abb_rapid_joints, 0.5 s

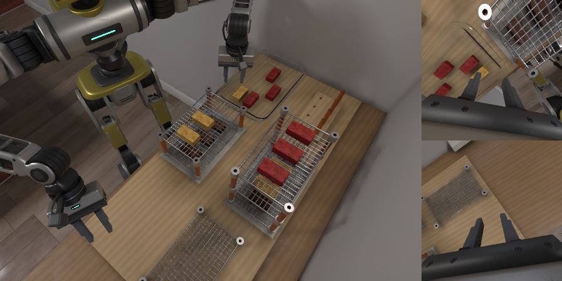R joints 111 49 -117 98 -104 59 59, 566 -256 187, 50 -4 -87, -8 -100 0, 36. L joints 93 83 -88 126 -87 93 6, 328 330 173, 0 0 -100, -62 -79 1, 44. Torso joints 396. Base. Camera 840 -101 828, -44 28 -85, 56 83 -1
T_ROB_R: MoveAbsJ [111.2,48.5,-117.4,98.3,-103.8,59.3,59.4], vmax, fine, tool0;
T_ROB_R: g_MoveTo 35.9;
T_ROB_L: MoveAbsJ [92.9,82.7,-88.3,126.3,-86.7,93.4,5.8], vmax, fine, tool0;
T_ROB_L: g_MoveTo 44.4;
Set_torso [395.8];
Set_base [0.0,0.0,0.0];

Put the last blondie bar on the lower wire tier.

T_ROB_R: MoveAbsJ [111.2,48.5,-117.4,98.2,-103.8,59.3,59.4], vmax, fine, tool0;
T_ROB_L: MoveAbsJ [86.6,93.1,-91.9,125.6,-93.0,85.7,-26.1], vmax, fine, tool0;
